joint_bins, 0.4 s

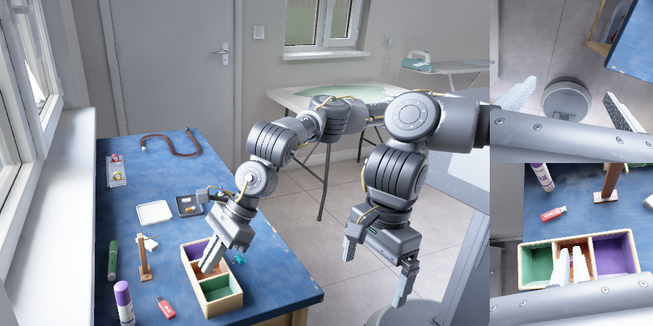R joints 95 3 -98 36 -60 -8 120, 815 -136 49, 56 3 -83, 5 -100 0, 8. L joints 116 4 -112 75 -78 30 160, 579 76 107, 0 0 -100, 0 -100 0, 110. Torso joints 566. Camera 990 387 545, -40 -81 -43, -90 44 1

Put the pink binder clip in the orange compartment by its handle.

123 128 128 127 132 126 127 52 128 128 128 128 128 128 128 255 128
